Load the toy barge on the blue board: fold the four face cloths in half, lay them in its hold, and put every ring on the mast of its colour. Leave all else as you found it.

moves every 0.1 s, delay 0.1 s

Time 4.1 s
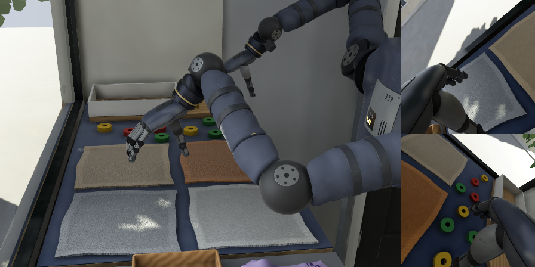C524 R529617595500600500400500493096t515488623i521606624m504606625r487607622l472604602e624538619 L480616489500600500600500507096t515512623i521394624m504394625r487393622l472396602e539602426

hold
Re502506503
Re504515508
Re505522511
Re505523511
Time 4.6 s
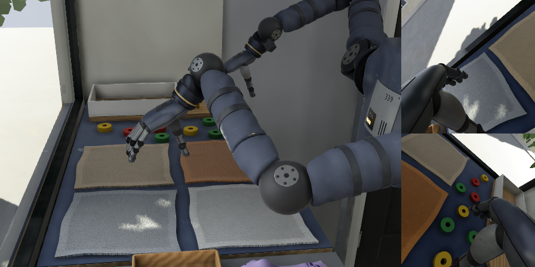C524 R529617595500600500400500493096t515488623i521606624m504606625r487607622l472604602e625541620 L480616489500600500600500507096t515512623i521394624m504394625r487393622l472396602e539602426

Re504523510
R499500498t500506501i500494501m500493500r500493500l500495503e501520508 L500500499t500494501i500506501m500507500r500507500l500505503
R497500495t500512501i500488501m500488500r500488500l500491505e496513506 L499501497t500489501i500512501m500512500r500512500l500509505e500497496
R494502491t500512501i500486501m500488500r500488500l501491504 L499501495t500488501i500513501m500512500r500512500l501509504e500495492
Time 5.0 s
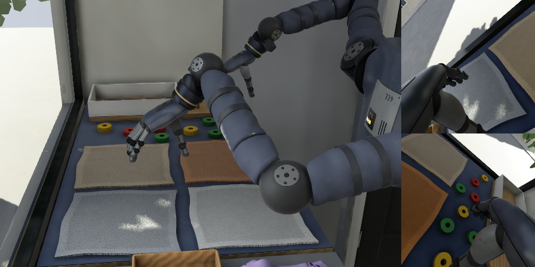C524 R528617595500600500400500493094t515492624i521601625m504602625r488602622l472601604e626551624 L480616489500600500600500507094t515508624i521399625m504398625r488398622l472399604e539602426

R491502486500499500500t500512500i500489500m500488500r500488500l501490504 L498502494500501500500t500488500i500511500m500512500r500512500l501510504e500494491
R488503482t500512500i500489500m500488500r500488500l500492503 L497503493t500488500i500511500m500512500r500512500l500508503e501497490
R486503479500499500500t500512500i500489500m500488500r500488500l500490502 L496503491501501500500t500488500i500511500m500512500r500512500l500510502e502499490
R483504475499499500500t500506500i500498500m500499500r500495500l500494500 L496505489501501500500t500494500i500502500m500501500r500505500l500506500
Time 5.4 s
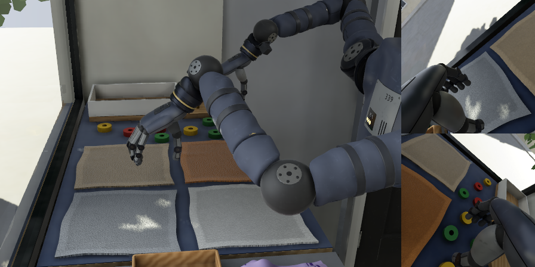C524 R524618589500600500400500492062t515508624i521584626m504585625r488585622l472589609e620556627 L478617487500600500600500506062t515492624i521415626m504415625r488414622l472411609e539600423

R480505471499498500500t500500499i500499500m500499500l500499500 L495505488t499500500i500501500m500501500l500501500
R478506469t500502500i500497500m500498500r500498500l500498500 L494506486500502500500t500499500i500502500m500501500r500502500l500502500
R477505468500498500500t501513499i500491499m500494499 L493505486t501488499i500509499m500506499
R477505467500498500500t500501501i500499500m500499500 L494506486501502500500t500499500i500501500m500501500
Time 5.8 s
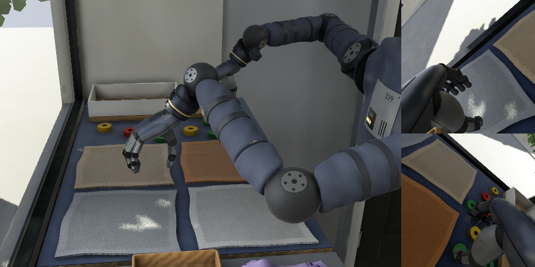C524 R516620578500600499400500490055t515512624i521581626m504583625r488582622l472584610e605573631 L477619482500600501600500504056t515489624i521418626m504417625r488418622l472416610e541601419

R477505466500498500500t500499500i500501500m500499500 L495506486t500501500i500499500m500502500
R477506466500498500500i500503500 L495506486501501500500i500498500
R477506465500498500500 L494505485500502500500m500501500
R477505465500498500500t500499500 L494505485500502500500e504507494
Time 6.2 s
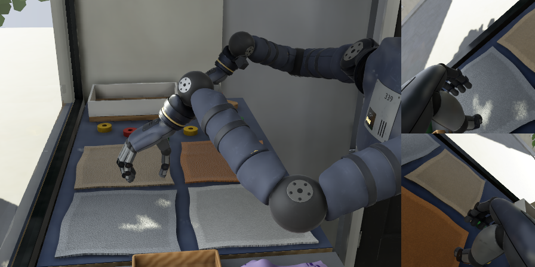C524 R506622565501600498401500488049t515515624i521579625m504580625r488580622l473582610e583599624 L474622477500600502600500502050t515486624i521421625m504420625r488420622l473418610e542603414

R477505466 L494506486501502500500
R477505467499498501500 L495506486
R478506467499498501500 L495505486500501500500
R478506467499498500500 L495505486500502500500
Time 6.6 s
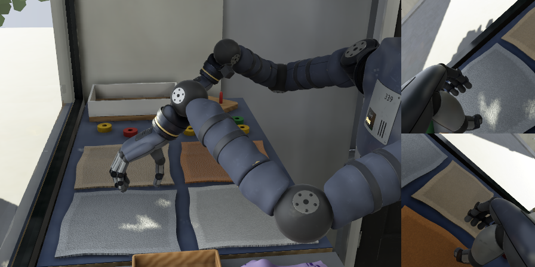C524 R494625549501600497401500485050t515514624i521579625m504580625r488580622l473582610e567609612 L471624470500600503600500499050t515486624i521421625m504421625r488420622l473418610e544605411

R477505467 L494506486
R477505467500498501500 L494506485501501500500
R478505466500498501500 L494506486501502500500
R478505466499498500500 L495506486
